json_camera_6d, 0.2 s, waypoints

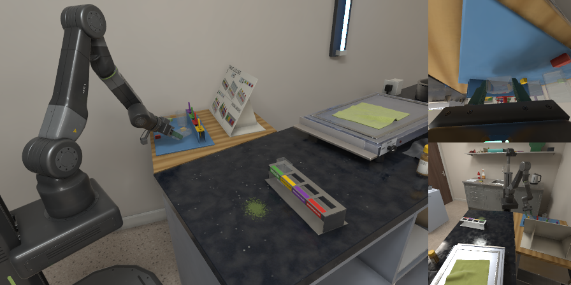R -179 -35 1250, 56 32 76, -72 -26 64, 53. Base. Camera 1366, -8 -89 -45
{"arm": {"position": [-0.179, -0.035, 1.250], "rotation": [-0.405, 0.910, -0.083, -0.722, -0.263, 0.640], "gripper": 0.053}, "base": [0.000, 0.000, 0.000]}

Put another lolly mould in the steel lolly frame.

{"arm": {"position": [-0.182, -0.081, 1.209], "rotation": [-0.425, 0.905, 0.005, -0.689, -0.327, 0.647], "gripper": 0.043}, "base": [0.000, 0.000, 0.001]}
